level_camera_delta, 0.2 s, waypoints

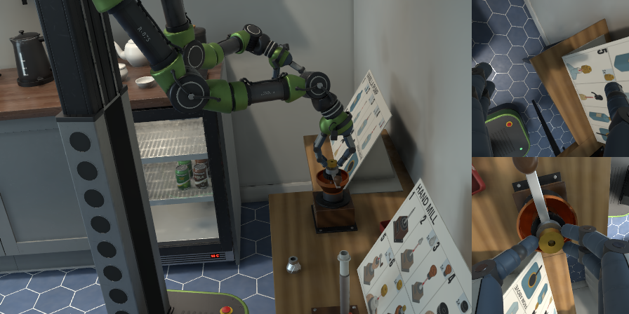R 196 778 1444, -11 99 1, -99 -11 13, 27, tips 0 -23 145, 12 21 146, -12 22 146. L 141 746 2017, 41 91 10, 79 -30 -54, 126, tips 0 75 145, 12 -74 147, -12 -74 147. Base. Camera 974, -5 45 89, 99 10 0

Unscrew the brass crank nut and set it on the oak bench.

R500500500500555500504t500499500i500502500m500501500 L500500500 B500500500
